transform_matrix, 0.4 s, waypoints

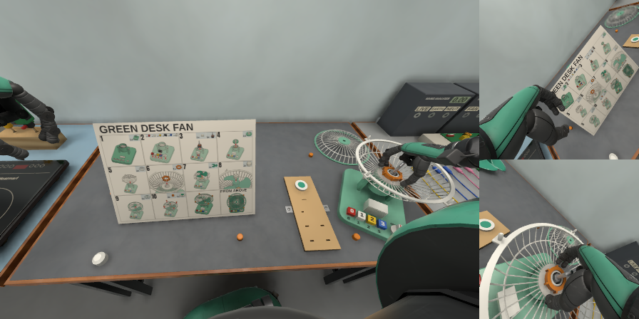R 290 -583 139, 1 -1 -100, 99 -13 1, 62, tips 15 8 124, 23 85 125, 6 85 126, -10 40 66, -21 39 59. L 416 220 340, 0 0 -100, -82 57 0, 26, tips 15 -27 124, 24 -67 125, 6 -67 125, -10 -40 66, -21 -39 59. Base. Camera 120 -26 530, 65 -23 -72, -30 -95 3
right matrix: 0.127 0.992 0.010 0.290 0.992 -0.127 -0.011 -0.583 -0.009 0.012 -1.000 0.139; gripper: 0.062; thumb: 0.015 0.008 0.124; index: 0.023 0.085 0.125; middle: 0.006 0.085 0.126; ring: -0.010 0.040 0.066; little: -0.021 0.039 0.059
left matrix: -0.574 -0.819 0.000 0.416 -0.819 0.574 -0.001 0.220 0.001 -0.001 -1.000 0.340; gripper: 0.026; thumb: 0.015 -0.027 0.124; index: 0.024 -0.067 0.125; middle: 0.006 -0.067 0.125; ring: -0.010 -0.040 0.066; little: -0.021 -0.039 0.059
base: 0.000 0.000 0.000

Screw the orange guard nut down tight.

right matrix: -0.539 0.842 0.009 0.291 0.842 0.539 -0.005 -0.584 -0.010 0.005 -1.000 0.138; index: 0.024 0.085 0.125; middle: 0.006 0.085 0.125
left matrix: -0.574 -0.819 0.000 0.417 -0.819 0.574 -0.001 0.220 0.001 -0.001 -1.000 0.340; gripper: 0.025; thumb: 0.015 -0.026 0.124; middle: 0.006 -0.067 0.124; little: -0.021 -0.040 0.059
